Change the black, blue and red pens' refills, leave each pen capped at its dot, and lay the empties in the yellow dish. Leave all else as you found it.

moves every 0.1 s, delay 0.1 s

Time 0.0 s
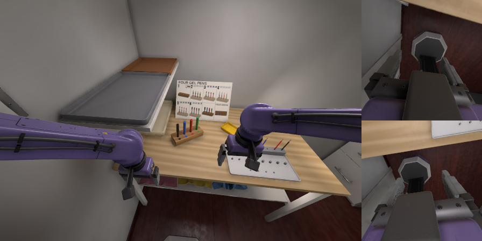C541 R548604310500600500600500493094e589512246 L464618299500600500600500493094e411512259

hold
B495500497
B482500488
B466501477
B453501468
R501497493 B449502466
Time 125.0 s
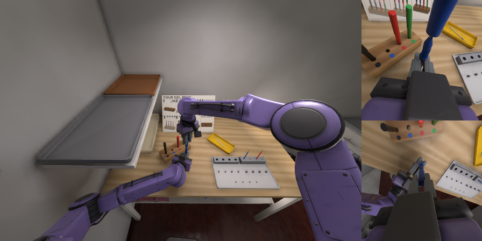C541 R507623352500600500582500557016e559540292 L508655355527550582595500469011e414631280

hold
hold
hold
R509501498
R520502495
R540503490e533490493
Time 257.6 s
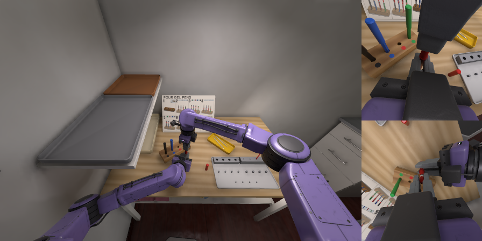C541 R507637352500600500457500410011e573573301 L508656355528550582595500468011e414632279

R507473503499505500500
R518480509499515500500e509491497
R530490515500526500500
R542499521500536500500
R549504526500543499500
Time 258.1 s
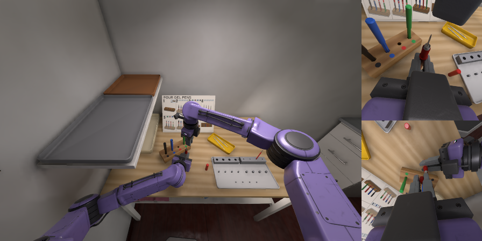C541 R513629355500600500441500419011e577569300 L508656355528550582595500468011e414632279

R549509526500547500500
R545517523500547500500e513504497
R539529520501537500500
R532543516500525499500
R521557511
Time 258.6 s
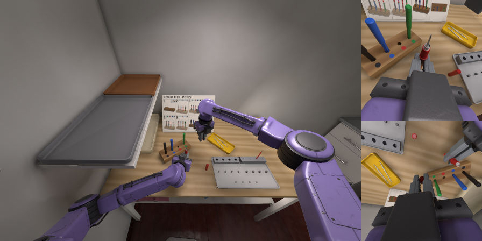C541 R531635365500600500406500467011e582571299 L508655355528550582595500468011e414632279

R512566506e496533502 Le500500499
R504571502501501500500e492536502
R501573500e489538501
R499570499e486537500
R499564499e484536499
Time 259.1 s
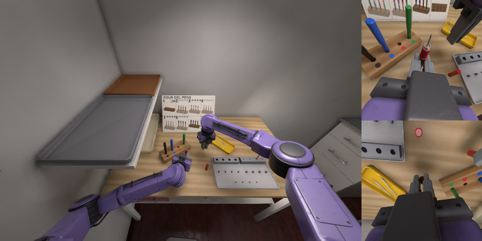C541 R536663367500600499403500475011e578586299 L508656355528550582595500468011e414632279

R499549500
R499534500
R499522500
R499515499
R499509500
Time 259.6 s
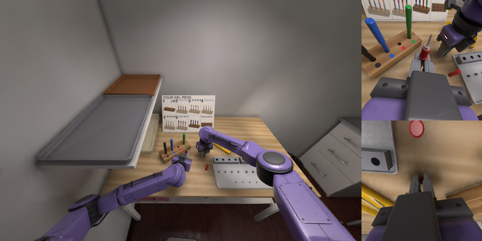C541 R536680367500600500403500474011e573594299 L508656355528550582595500468011e414632279

hold
hold
hold
R500500499500500500514
R500500499500500500510
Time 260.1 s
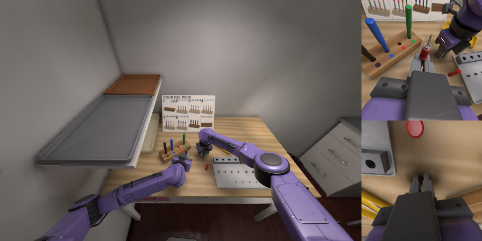C541 R535682367500600500403500474016e573594299 L508656355528550582595500468011e414632279

hold
R500500500
R500499500
R500491500
R500480500500501500495
R500462500
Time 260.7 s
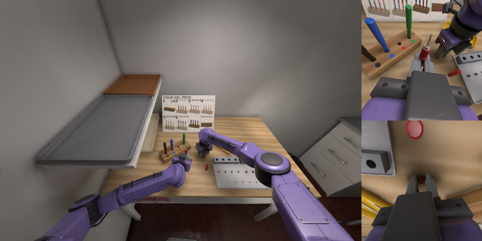C541 R536680367500600500403500474016e574593299 L508656355528550582595500468011e414632279

R500446500e519472501
R500433500
R500426499
R498422498
R496424496498502500500e508463498
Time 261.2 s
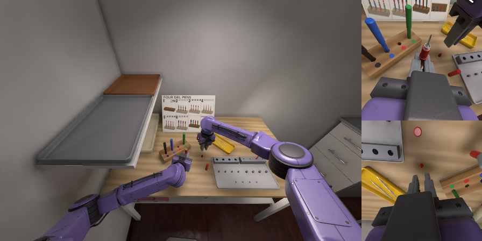C541 R535654367500600501403500475016e581578299 L508655355528550582595500468011e414632279

R491438492494511499500
R488456488489522499500
R485474486484534499500
R483485485481542501500
R482491485479546503500
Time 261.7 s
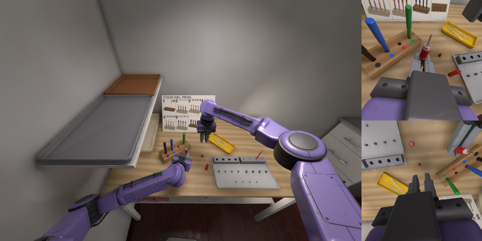C541 R531636362498599486400499507016e577569300 L508655355528550582595500468011e414632279

R480494485479547505500
R479495485480547508500e500506500
R477497485482548511500e515507499
R475498486483548514500
R474499487485548516500
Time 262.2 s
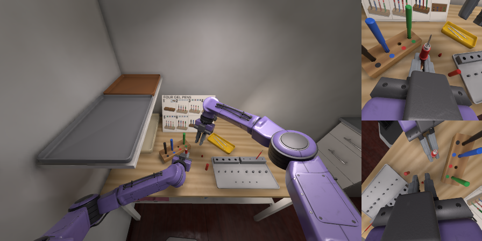C541 R522634356470591470427499569016e578571300 L508656355528550582595500468011e414632279

R474498488487548518500
R475498490490547519500
R477498493493544519500
R480499496496538517500e541505479
R481501497498527512500e526507486
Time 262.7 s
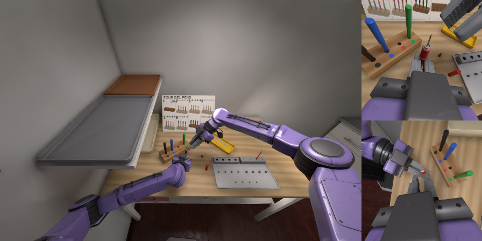C541 R511634353435575489484500599016e595572293 L508656355528550582595500468011e414632279

R481505497499515507500e510505494
R482507497e499505501
R483509498500502501500
R488506499
hold
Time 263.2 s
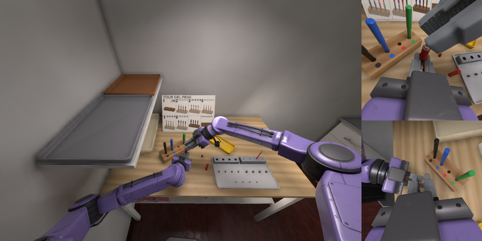C541 R505636352430571498497501600016e597573292 L508655355528550582595500468011e414632279

hold
hold
hold
R500500500501500500484
hold
hold
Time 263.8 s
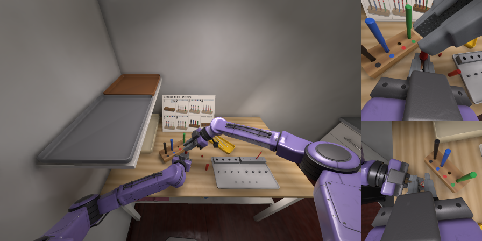C541 R504637352429571498497500600003e596573293 L508655355528550582595500468011e414632279

hold
R500499500
R500493500
R500485500
R500471500
R500458500
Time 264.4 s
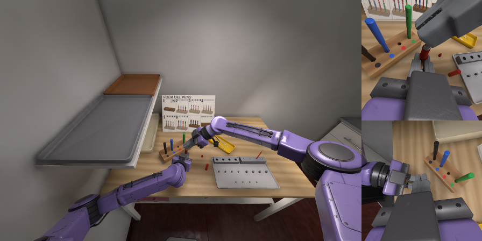C541 R504633352429571499497500600002e597571292 L508655355528550582595500468011e414632279

R500444500
R500437499500499500500
R504437500499497499500
R510446502499492496500
R528473507498482489500
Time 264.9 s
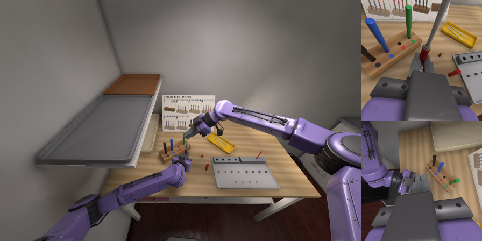C541 R506609352430572496495500600003e597560290 L508655355528550582595500468011e414632279

R545501512498471481500
R560522518499463475500e456509522
R567531520501458473500
R569533522505456472500
R570533522508456472500
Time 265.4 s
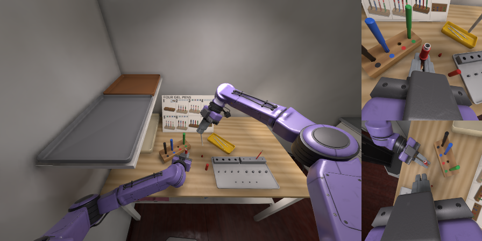C541 R528614358464589471450508586002e581562297 L508655355527550582595500468011e414632279

R569532524511456473500
R569530526513456475500
R567531528516455477500
R565531529518455480500e525505495
R560534529520455482500e540507491
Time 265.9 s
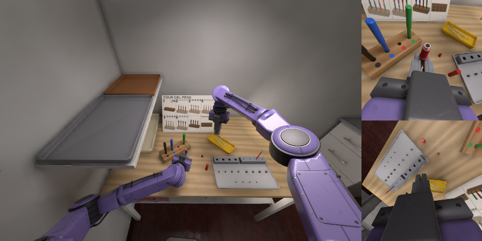C541 R555627369513598482413520544002e575566300 L508655355528550582595500468011e414632279

R554537528522454485500
R547542527523454487500
R540546526524453490500
R533552523525453493500
R526556520525454496500e552530472
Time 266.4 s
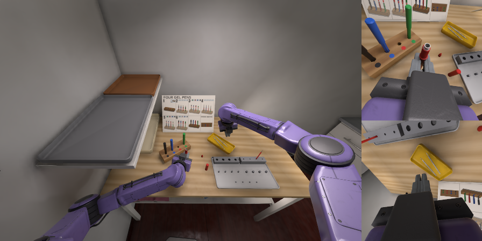C541 R575644380528592527405531492002e595571293 L508656355528550582595500468011e414632279

R519555517523456499500
R514551513520461500500
R509539509516469501500
R505528505511478501500
R502515502507488501500
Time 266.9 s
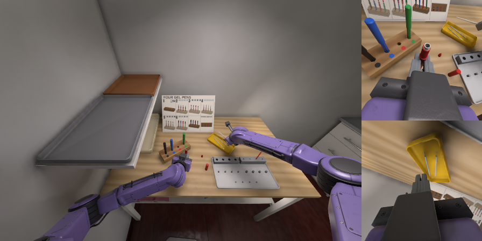C541 R581662386507581559419538456002e607581284 L507656355528550582595500468011e414632279

R501508500
hold
hold
hold
hold
R496506497
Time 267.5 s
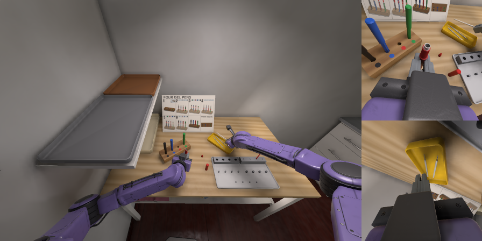C541 R581664386503579561420539454002e609583284 L508656355528550582595500468011e414632279

R493513494
R493521494
R496525496e495514502
R498525498e495515501
R499521499
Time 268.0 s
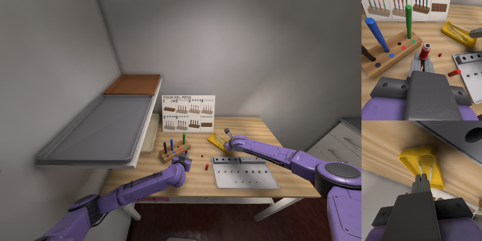C541 R579672384503579561420539454002e607586284 L508656355528550582595500468011e414632279

R499513499
R500507499
hold
hold
hold
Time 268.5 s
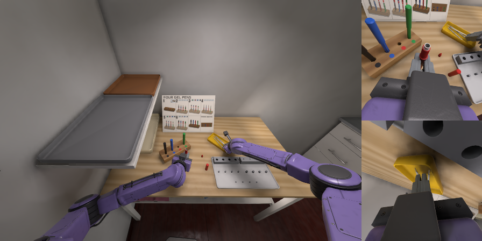C541 R579676384503579561420539454003e606588285 L508655355528550582595500468011e414632279

R500500500500500500514
R500500500500500500507
hold
hold
R500498500
R500491500
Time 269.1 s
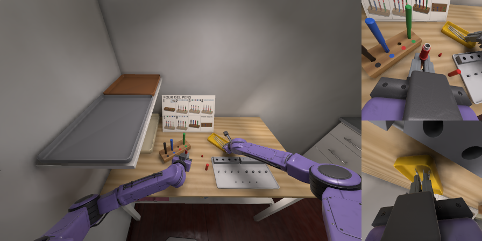C541 R579676384503579561420539454009e606588285 L508656355528550582595500468011e414632279

R500482500499500500500
R500467500498501499500
R501453499495502498500e507476498
R502440498491504495500e505470499
R505434495487506493507
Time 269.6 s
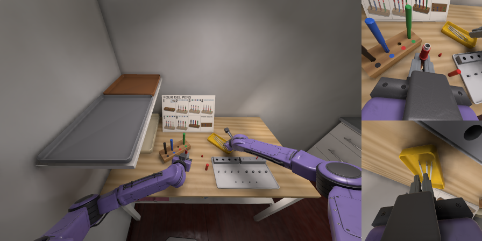C541 R580664384505581559420539454009e609581284 L508656355528550582595500468011e414632279

R513434489483509493500
R524440482480513495500
R539456472478518501500
R551474464478522507500e512488488
R559489459479524512500
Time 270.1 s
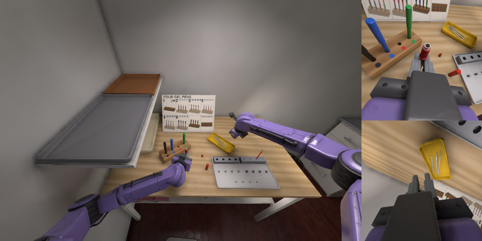C541 R589640378518592536415533459016e610568282 L508655355528550582595500468011e414632279

R562496458480524514500
R562500458482522514500
R558501461484521514500
R548505467487517512500
R536511475490513510500
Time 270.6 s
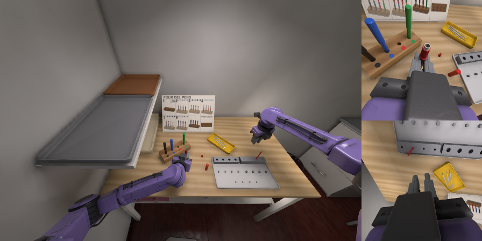C541 R613640361506600507402507483016e617569275 L508656355528550582595500468011e414632279

R521517485
R510519493
R503514498
hold
hold
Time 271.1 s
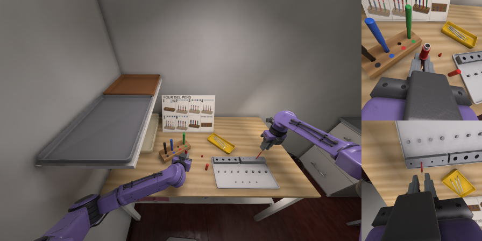C541 R620646356499600500400499492016e617572274 L508656355528550582595500468011e414632279

hold
hold
R501506500500500500496
R501511499e500507502
R501515499e500509501
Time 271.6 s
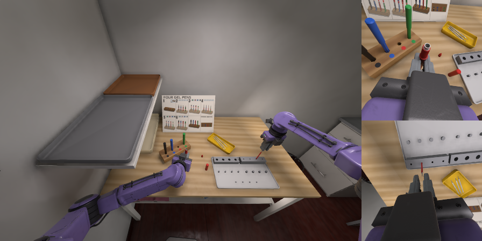C541 R620647356500600500400500492012e617573275 L508656355528550582595500468011e414632279

R500515499
R500511499
R500506500
hold
hold
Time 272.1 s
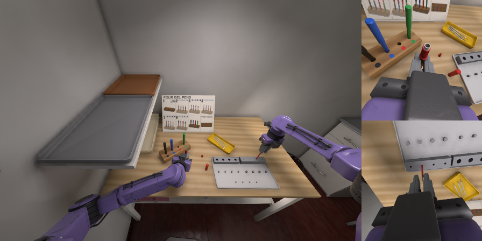C541 R620652356500600500400500492012e617575275 L508656355528550582595500468011e414632279

hold
R500500500500500500488
hold
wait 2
R500495500
R500488500
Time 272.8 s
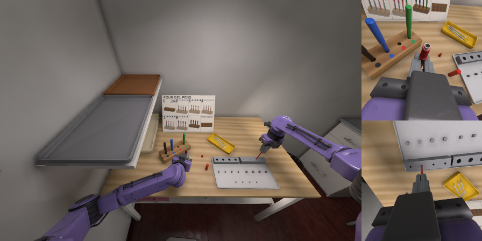C541 R620652356499600500400499492001e617575275 L508656355528550582595500468011e414632279

R500476500
R500466499
R500453500
R500442499
R499433500e500478496
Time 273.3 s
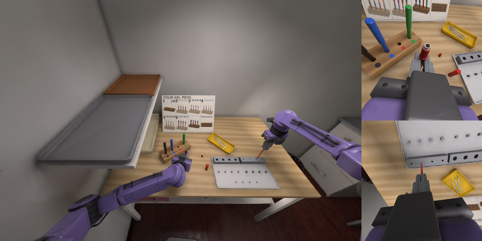C541 R620639356499600500400500492001e618569273 L508656355528550582595500468011e414632279

R497427500e498477497
R489428499
R475433499
R458446498
R443463498
